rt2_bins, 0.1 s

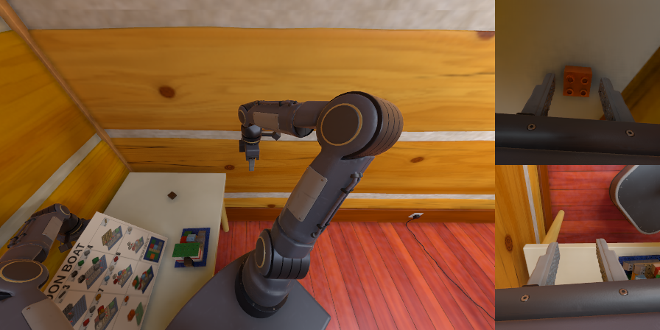R 363 -379 1034, 0 0 -100, -78 63 0, 43. L 675 266 765, 0 0 -100, 33 94 0, 52. Base. Camera 32 -54 1524, 50 -46 -73, -68 -74 0

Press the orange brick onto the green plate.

0 128 128 128 128 128 128 155 128 128 128 128 128 128 134 128 128 128
